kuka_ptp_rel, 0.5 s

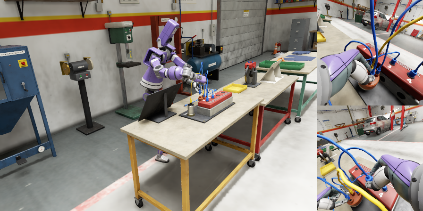R joints 79 62 -45 53 120 -73 -11, 556 -402 269, -7 71 -70, 100 10 0, 8, tips 14 31 124, 15 62 125, 7 45 63, -10 38 58. L joints 77 -16 -87 71 3 -83 143, 504 -265 149, 42 -57 -71, -80 -61 1, 3, tips 15 -34 124, 16 -57 125, 7 -45 63, -10 -38 58. Torso joints 490. Base. Camera 929 -2242 791, -37 86 -35, 93 37 -7

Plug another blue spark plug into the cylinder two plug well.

R: PTP_REL {A1 0.05, A2 -0.07, A3 0.00, A4 -0.19, A5 -0.01, A6 -0.08, A7 -0.09}
R: GRIP(0.0)
L: PTP_REL {A1 -0.02, A2 -0.83, A3 0.01, A4 -1.65, A5 0.45, A6 0.21, A7 -0.90}
L: GRIP(0.0)
